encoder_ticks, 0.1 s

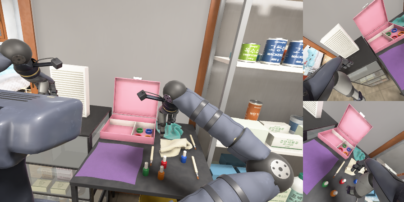R joints 149 67 -108 115 97 -91 51, 442 -302 213, 0 0 -100, 100 -9 0, 44, tips 15 17 124, 23 76 125, 6 76 125, -10 40 66, -21 39 60. L joints 134 38 -86 97 97 -98 59, 482 147 287, 0 0 -100, -100 0 0, 96, tips 15 12 123, 21 -106 124, 4 -106 125, -13 -107 122, -28 -104 102. Torso joints 452. Base. Camera -154 -187 545, 94 -10 -33, -7 -99 9
3746,2805,815,3357,3146,1018,2628,44,15,17,124,23,76,125,6,76,125,-10,40,66,-21,39,60,3575,2485,1067,3146,3148,938,2718,96,15,12,123,21,-106,124,4,-106,125,-13,-107,122,-28,-104,102,452,0,0,2048

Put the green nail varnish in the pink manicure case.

3711,2815,796,3449,3106,1054,2723,33,16,26,123,23,70,125,6,71,124,-10,40,65,-21,39,59,3575,2485,1066,3148,3148,939,2719,96,15,12,123,21,-106,124,4,-106,125,-13,-107,122,-28,-104,102,453,0,0,2048
